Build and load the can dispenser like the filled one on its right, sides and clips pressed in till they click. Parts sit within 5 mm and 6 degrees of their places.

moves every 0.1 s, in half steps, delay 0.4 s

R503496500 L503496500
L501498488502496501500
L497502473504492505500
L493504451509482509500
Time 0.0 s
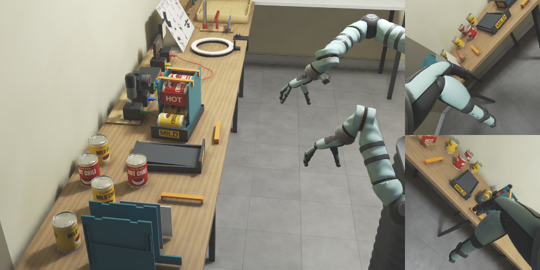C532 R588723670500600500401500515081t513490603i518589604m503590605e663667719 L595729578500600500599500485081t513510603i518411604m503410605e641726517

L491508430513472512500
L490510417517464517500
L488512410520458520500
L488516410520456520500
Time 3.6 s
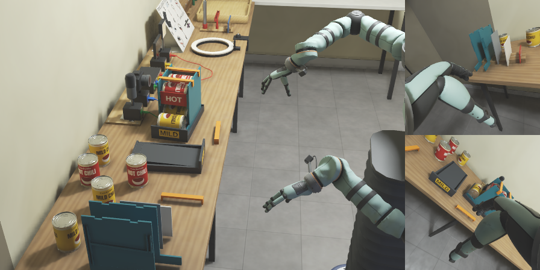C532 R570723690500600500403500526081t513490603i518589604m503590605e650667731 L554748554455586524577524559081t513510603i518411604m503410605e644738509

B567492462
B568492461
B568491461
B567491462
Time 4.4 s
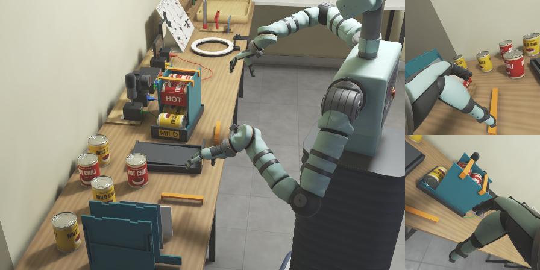C532 R540723739500600500412500547081t513490603i518589604m503590605e628667761 L494749609462586533588523541081t513510603i518411604m503410605e573738545

B558493468
B554494470
B549494472
B544495474
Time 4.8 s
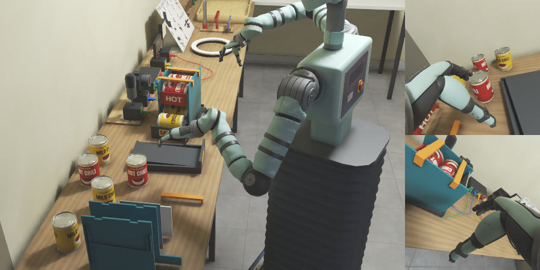C532 R529723766500600500417500557081t513490603i518589604m503590605e619667778 L469749642466586537592524530081t513510603i518411604m503410605e540738570

B539496477
B534497481
B528497485
B522498488
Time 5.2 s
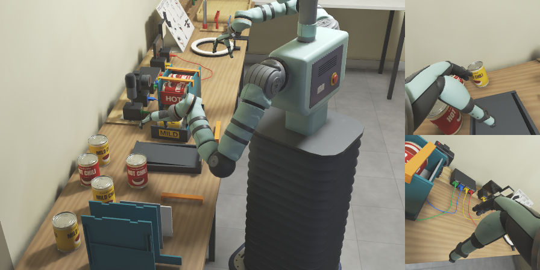C532 R522723790500600500423501564081t513490603i518589604m503590605e613667793 L451749672469586540595524522081t513510603i518411604m503410605e514738593

B515498491
B509499495
hold
hold
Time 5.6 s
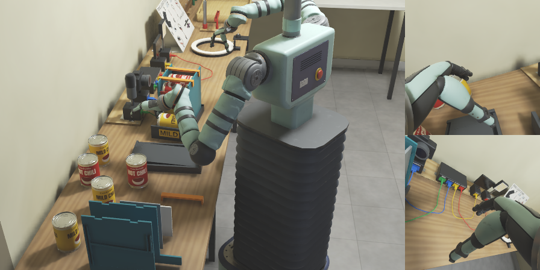C532 R520723805500600500427500569081t513490603i518589604m503590605e610667802 L441749692472586542596524516081t513510603i518411604m503410605e499738609

hold
hold
hold
hold
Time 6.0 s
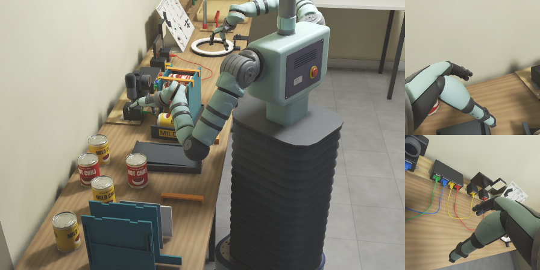C532 R519723810500600500429500570081t513490603i518589604m503590605e609667805 L438748698473586542596524514081t513510603i518411604m503410605e495738614

hold
hold
hold
hold
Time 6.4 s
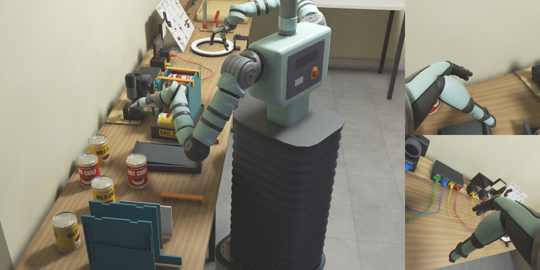C532 R519723809500600500428500570081t513490603i518589604m503590605e609667805 L438748698473586542596524514081t513510603i518411604m503410605e495738614

L507504483504494501500
L514512463509488501500
L517520438513478502500
L515528420519470504500e570506450
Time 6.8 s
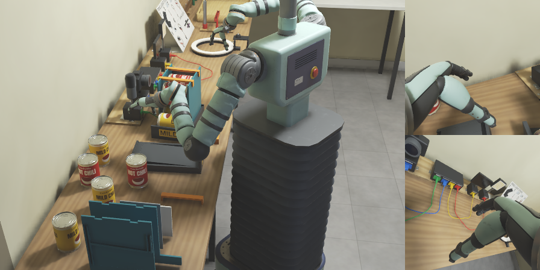C532 R519723809500600500428500570081t513490603i518589604m503590605e609667805 L438748698473586542596524514081t513510603i518411604m503410605e495738614

L502538411524462505500e574502455
L479542409528456505500e569506473
L451542424531452505500e547514504
L428540439531452505500e520524531
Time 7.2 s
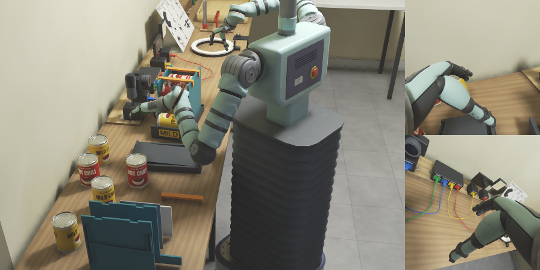C532 R519723809500600500428500570081t513490603i518589604m503590605e609667805 L440751690468583545594523525081t513510603i518411604m503410605e503740608

L411532456529452504500e495528555
L406526470527454504500e474528570
L416520480522462503500
L430516484518472503500e472518563
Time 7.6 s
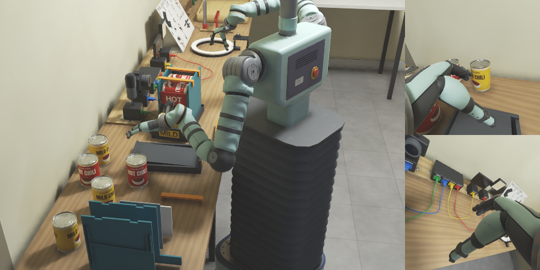C532 R519723809500600500428500570081t513490603i518589604m503590605e609667805 L435760672450572548580517557081t513510603i518411604m503410605e517741602

L450508491512480504500e482514556
L469504495506488502500e487508540
L484500498503494500500
hold
